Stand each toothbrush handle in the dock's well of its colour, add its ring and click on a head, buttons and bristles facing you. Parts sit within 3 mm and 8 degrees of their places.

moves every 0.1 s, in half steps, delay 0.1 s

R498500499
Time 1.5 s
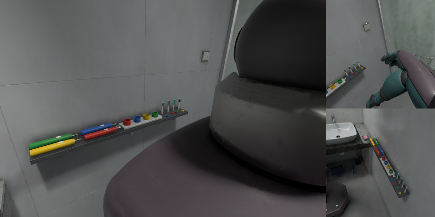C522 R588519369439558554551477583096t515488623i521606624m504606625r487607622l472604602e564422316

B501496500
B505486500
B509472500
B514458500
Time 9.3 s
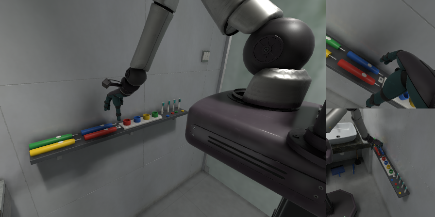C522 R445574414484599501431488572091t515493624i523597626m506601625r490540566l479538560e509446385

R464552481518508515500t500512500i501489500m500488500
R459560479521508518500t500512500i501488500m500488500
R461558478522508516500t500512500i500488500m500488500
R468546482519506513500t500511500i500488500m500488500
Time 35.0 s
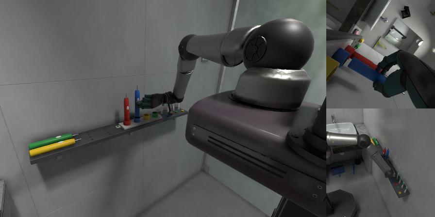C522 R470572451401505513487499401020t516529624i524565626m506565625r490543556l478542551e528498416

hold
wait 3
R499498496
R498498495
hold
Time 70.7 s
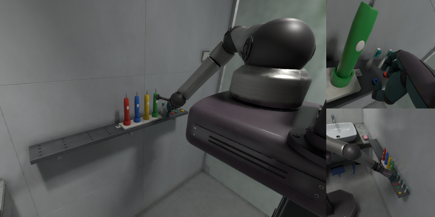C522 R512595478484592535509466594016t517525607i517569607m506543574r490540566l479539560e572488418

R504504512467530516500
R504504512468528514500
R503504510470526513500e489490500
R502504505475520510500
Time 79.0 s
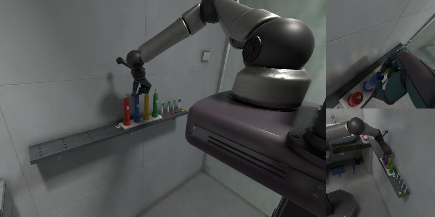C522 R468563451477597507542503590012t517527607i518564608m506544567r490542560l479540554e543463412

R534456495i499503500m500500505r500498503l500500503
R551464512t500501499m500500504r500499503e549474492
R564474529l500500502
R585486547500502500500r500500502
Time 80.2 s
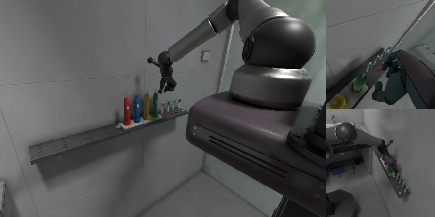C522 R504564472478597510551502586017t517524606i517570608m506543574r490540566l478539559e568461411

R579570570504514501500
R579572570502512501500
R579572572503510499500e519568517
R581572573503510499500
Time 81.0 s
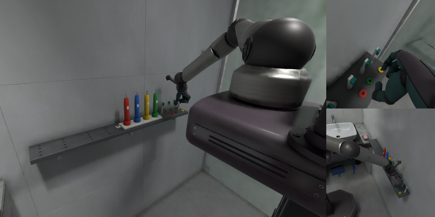C522 R532590498480597515562501578017t517524606i517570608m506543574r490540566l479539559e574483417

R539534535503504499500
R521518518
hold
hold
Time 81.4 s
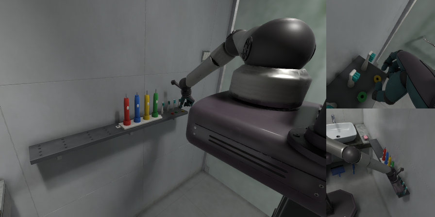C522 R540597506480597516564500577017t517524606i517570608m506543574r490540566l479539559e574491418

hold
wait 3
R498496495
hold
hold
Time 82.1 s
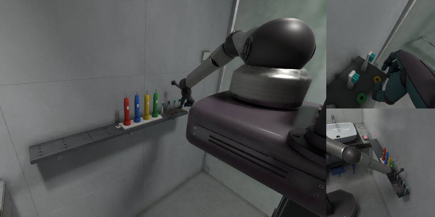C522 R540597506480597517564500576017t517524606i517570608m506543574r490540566l479539559e574492418

hold
hold
R501510498
R501520498
R501530498
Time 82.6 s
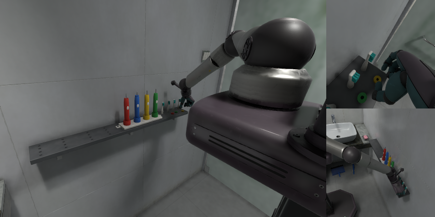C522 R540598506480597517564500576017t517524606i517570608m506543574r490540566l479539559e574492418

R501532498
R499530496
R499524496
R499512497e500516500
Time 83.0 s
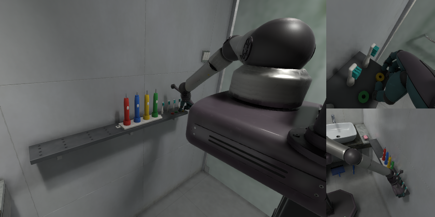C522 R540604506480597517564500576017t517524606i517570608m506543574r490540566l479539559e573496419

hold
hold
hold
Rt501505500i501495500
hold
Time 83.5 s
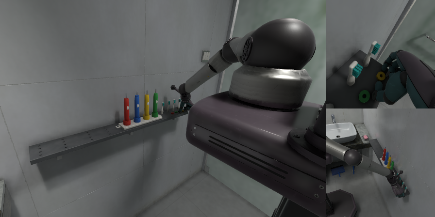C522 R540605506480597517564500576017t517524606i517569608m506543574r490540566l479539559e573498419

Ri501495500
Ri500495500
Ri500495500
Rt500502500i500497500
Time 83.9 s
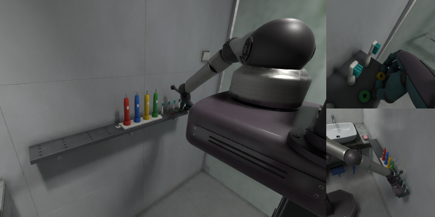C522 R540605506480597517564500576009t518529606i518563608m506543574r490540566l479539559e573498419

Rt499500500i500499499
Rt500502499i501497498m500500497r500501498l500500498
Rr500500497
Rt500504499i501495499m500500497r500500497l501500497
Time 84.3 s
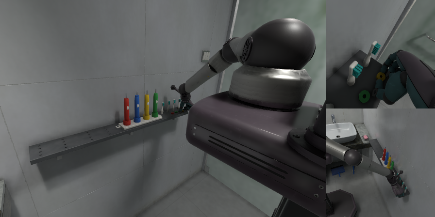C522 R540605506480597517564500576008t518529606i518562608m506543573r490540565l479539559e573498419

Rm500500497r500500497
Rm500500497r500500497l501501497
Rt500501499i500496498m500500497r500500497
Rt500502499r500501498l500501498
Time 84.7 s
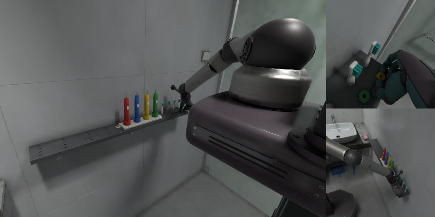C522 R540605506480597517564500576007t518530606i518562608m506543569r490540561l479539556e573498419

R501498498t500501499m500501499
R501484496i501497499r499502500
R499468496m500500501l500500501
R496448494
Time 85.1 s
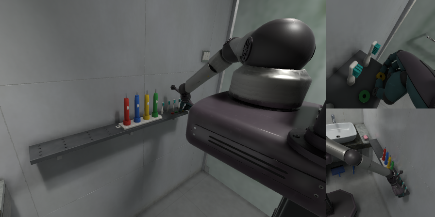C522 R540605506480597516564500576008t518530606i518562608m506544567r490541559l479540554e573498419

R491438488
R478432478
R464430464
R446426449
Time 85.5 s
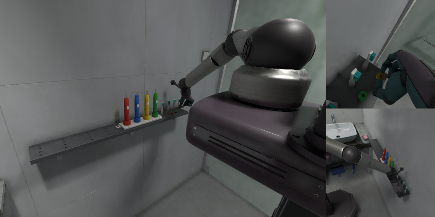C522 R539595504480597517564500576007t518530606i518562608m506544568r490542560l479540555e574490418

R436420440e493432489
R430418435500498500500
R428418433500494500500
R427420430498490499500i500496498
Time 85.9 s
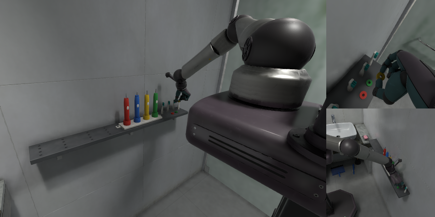C522 R529582495480597517564500577007t518530606i518562608m506544568r490542560l479540555e573478416

R425422429498488499500t499502499
R424424427498484499500m500500499r500500499l500500499e488440479
R421426428500480500500i501495498m500501498
R419432427499478502500r500500498l500501498
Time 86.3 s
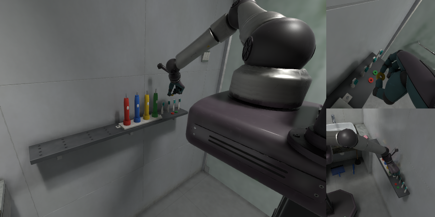C522 R515569484480597515559500581007t518530606i518562608m506544568r490542560l478540554e570466413

R417438429497478501500m500501498
R408448430497480501500t500501499i501496498m500500499
R402458434498482499500m500499501r500500501l501500501e458478494
R398476441500486500500m500499502e448496503
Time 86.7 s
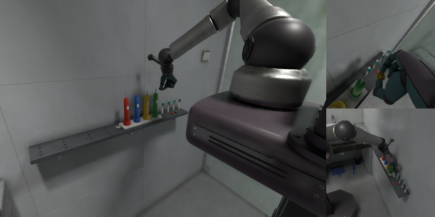C522 R501558472477597512548501588008t518530607i518562608m506545565r490542558l478541553e567457409

R403490451r500500502l501499502e442510509
R419500465500496500500m500500501
R442502478
R470502488
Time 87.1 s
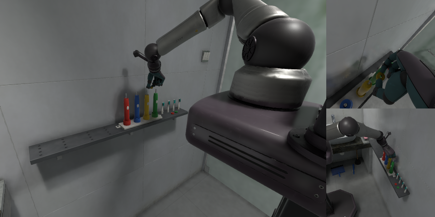C522 R484555463477597510543500590007t518530606i518562608m506544567r490542560l479540554e557457410

hold
hold
hold
hold
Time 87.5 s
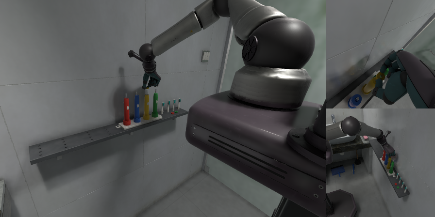C522 R480555461477597510543501590007t518530606i518562608m506544567r490542560l479540555e554458411

hold
R502500501
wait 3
R503502499
R503506497499500497500
R503512497498500495500
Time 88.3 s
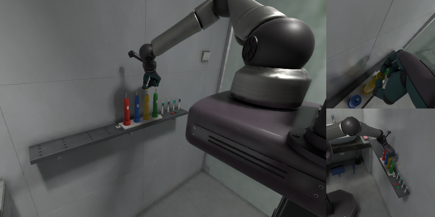C522 R480556462477597510543501591007t518530606i518562608m506544567r490542560l479540555e554458411

R501514496
R501518498
R501522498
R501526498
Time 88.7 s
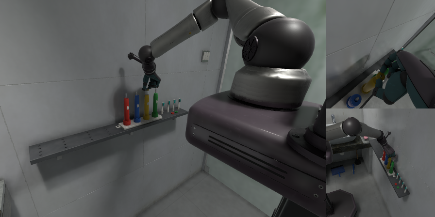C522 R480558462479597509543501590007t518530606i518562608m506544567r490542560l479540555e553460412

R501528496
R501524496
R501518498
hold
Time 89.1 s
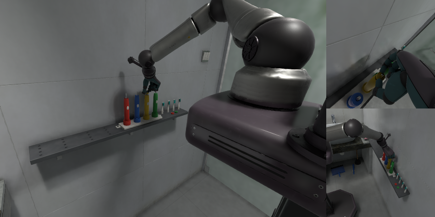C522 R480563462479597509543501590007t518530606i518562608m506544567r490542560l479540555e552462413

R501502498
hold
hold
hold
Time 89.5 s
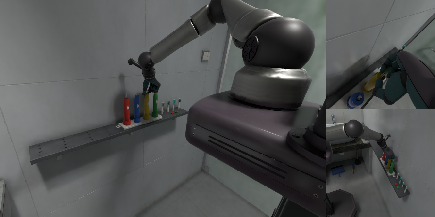C522 R480564462479597509543501591007t518530606i518562608m506544567r490542560l479540555e551463413

Rt499500499i500497498m500500501
R501496498t499500500i500499500m500500501
Rt500499500i500501500m500500499
R503492499t500497500i500503500m500500499
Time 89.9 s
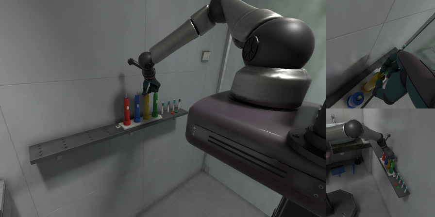C522 R480564462479597509543501590008t518530606i518562608m506544568r490542560l479540555e551463413

R507478492t500495501i500505500
R513462488t499494500i499507499m500500503r500500502l500500502
R524454485500496500500t499497500m500500505l500499503
R539456490500490500500i499502499m500500505r500500502
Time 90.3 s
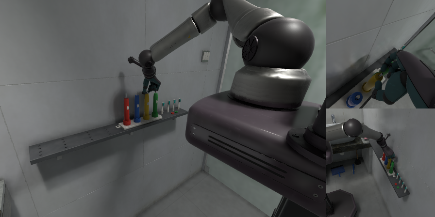C522 R481561461479597509542501591016t518525607i518567608m506544568r490542561l479540555e552461412

R553470500502482501500t500501500m500500504r500500502l500499502e565470483
R566484510501474503500r500500502l500500502
R579510521501468503500r500500502
R589534531501464503500
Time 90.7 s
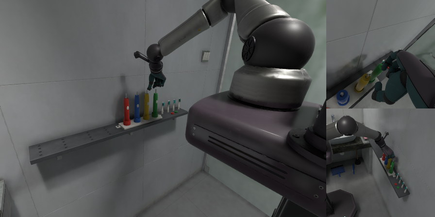C522 R488555460478597508534500594017t517524607i517570607m506544573r490541564l478539558e562455409

R593558537504462501500r500499501
R594576541504462501500r500499501e587548505
R591588542504462501500e581564509
R589594544501464503500e574574511
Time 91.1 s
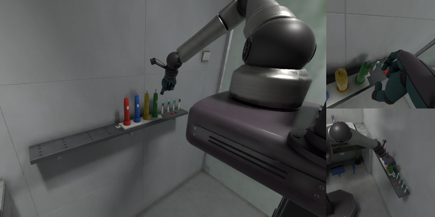C522 R504564466476597504513499599017t517525607i517570607m506544574r490541565l478539559e577458408

R583596546501466503500e562578511
R578598551501466503500
R565596557504468501500
R550590564504470501500
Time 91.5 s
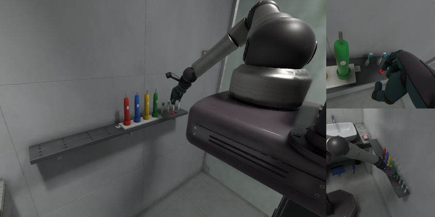C522 R518580475475597499491499600017t517525607i517570607m506544574r490540566l478539559e588470410

R524572566504478501500
R503554563502486501500
R484532552502492501500
R477518541
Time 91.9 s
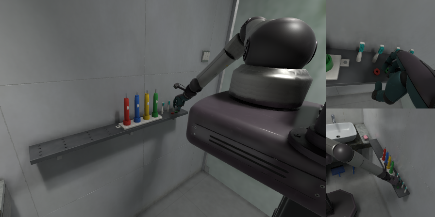C522 R524595486474597497476497597017t517525607i517570607m506544574r490540566l478539559e583481414

R483506526
hold
hold
hold
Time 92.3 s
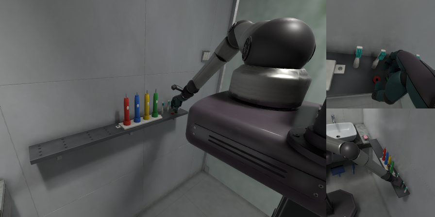C522 R521597492474597496475497597017t517525607i517570607m506544574r490540566l478539559e575483417

hold
hold
R497498497
R498498495
hold
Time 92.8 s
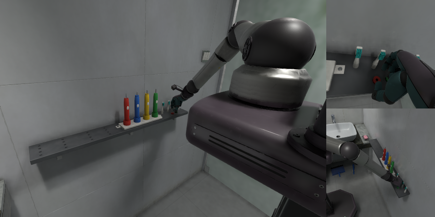C522 R521597492474597497475497597017t517525607i517570607m506544574r490540566l478539559e575483417

hold
hold
R499508497
R499520497
R499530496
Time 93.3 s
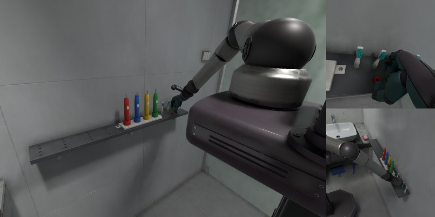C522 R521597492474597497475497597017t517525607i517570607m506544574r490540566l478539559e576484417

R501532498
R503530497
R501524498
hold
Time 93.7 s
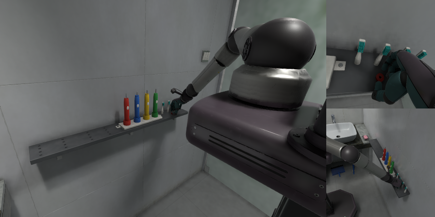C522 R521603491474597497475497597017t517525607i517570607m506544574r490540566l478539559e576489418

hold
R499502496
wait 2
Rt500505500i500495500
hold
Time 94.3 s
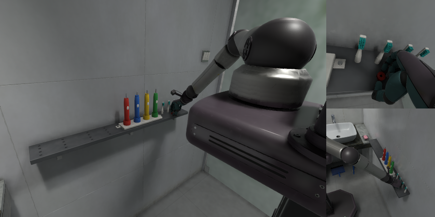C522 R521605491474597497475497597017t517525606i517569607m506544574r490540566l478539559e577491418

Ri500495500
Ri501495500
Ri501495500
Rt500502500i501495500
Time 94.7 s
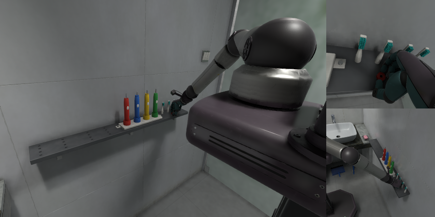C522 R521605491474597497475497597009t517529606i518563608m506544574r490540566l478539559e577491418

Rt500500499i500499499
Rt500502499i500498498m500500497r500500498l501500498
Rr500500497
Rt500503500i500496499m500500497r500500497l501500497
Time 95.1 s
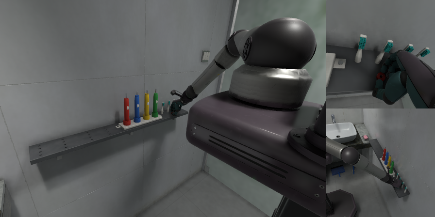C522 R521605491474597497475497597008t518529606i518562607m506544572r490540565l479539558e577491418

Rm500500497r500500497
R501500498m500500497r500500497l500500498
Rt500502499m500500497r500500497l500500498
hold
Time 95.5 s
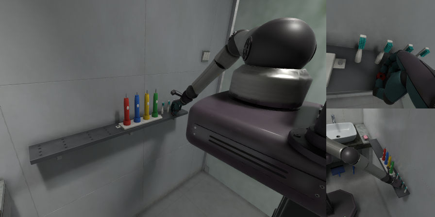C522 R521605491474597497475497597007t518530606i518562608m506544568r490540561l479539555e577491418

R499498497m500500497r500501498l500501498
R499484497
R499468496
R503448492t499501499i501497499m500501500r500501499
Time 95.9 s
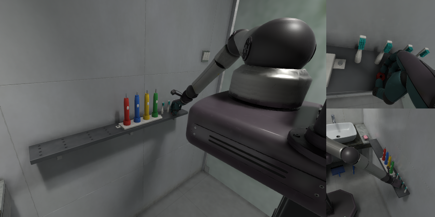C522 R521604491474597497475497597007t518530607i518562608m506544565r490541559l478540553e577491418

R508438484500502500500t499500499m500500501r500501500
R514436467m500500502r500500501l500500501
R520438450500504500500
R524440438500506500500m500500502r500500501
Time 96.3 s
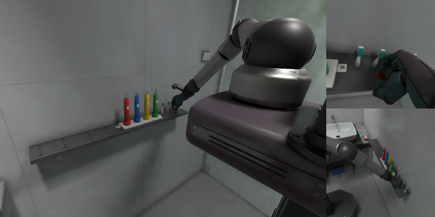C522 R522594488474597497476497597008t518530606i518562608m506544566r490542559l478540553e579482416

R519442433500508500500e573460462
R497440429500512500500
R473438425500518500500t500503499i500496498
R446434424500522500500m500500499
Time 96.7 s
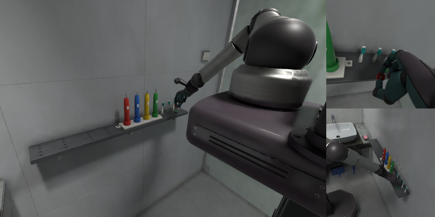C522 R524584477474597499482496598008t517530606i518561608m506544568r490542560l478540554e591474409

R427434424500524500500t500504499i500495498m500500498r499500499
R413436427498526499500i501495498l501501499e465464503
R406440431498528499500m500500498r500501498
R402442436500528500500
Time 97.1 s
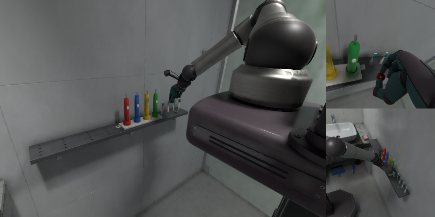C522 R512573465474597502497497600007t517530607i518562608m506544566r490542559l478541553e591468407

R397444436500528500500l500500499
R394446440500528500500e413478518
R391448441500528500500
R393452443500530500500
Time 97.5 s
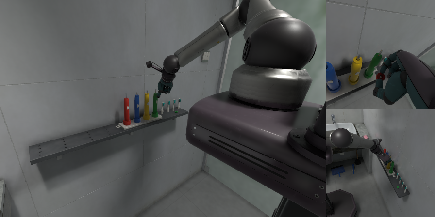C522 R494563455475597507514497599007t517530607i518562608m506544565r490542558l478541552e578463410

R389456446500530500500
R387464448498532499500e379508513
R384472451500532500500e374520509
R387482458500532500500t500502498i500496498
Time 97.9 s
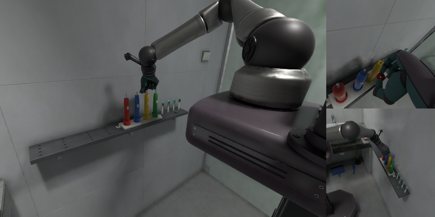C522 R474556446476597511532497595007t517530607i518562608m506544565r490542558l478541552e559462413

R397492466500530500500m500500501r500499501l501500501
R419498476500524500500m500500502r500499502l501499502
R444504485500518500500
R471502492m500500502
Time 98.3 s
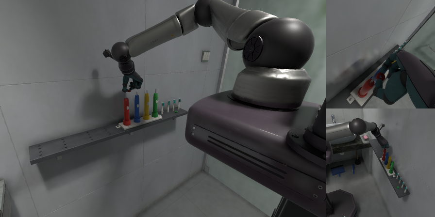C522 R457555441479597515547497588007t518530607i518562608m506544566r490541559l479540554e538467413

hold
hold
hold
hold
R502498501
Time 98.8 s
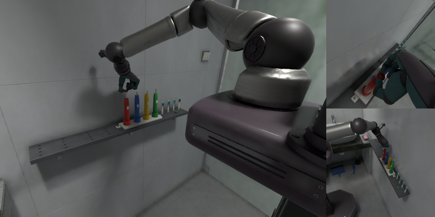C522 R455555441479597515550497587007t518530607i518562608m506544568r490541560l479540554e533468412

R505498504
hold
hold
R503500499
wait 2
R503502499496500499500
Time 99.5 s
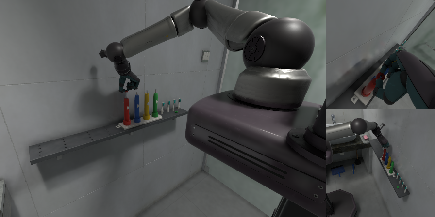C522 R455555441479597515550497587007t518530607i518562608m506544568r490541560l479540554e534468412

R503506499493500495500
R503510499491500495500
R501514498
R501518498496500499500
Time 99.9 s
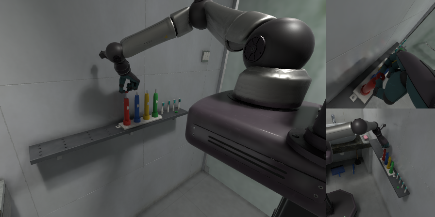C522 R455557441481598512550499587007t518530607i518562608m506544568r490541560l479540554e533469412

R503522499
R503526499
R503528499
R501524498
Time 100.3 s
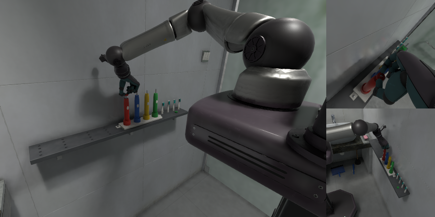C522 R455561441482598511550500587007t518530607i518562608m506544568r490541560l479540554e532471413

R503518499
hold
hold
hold
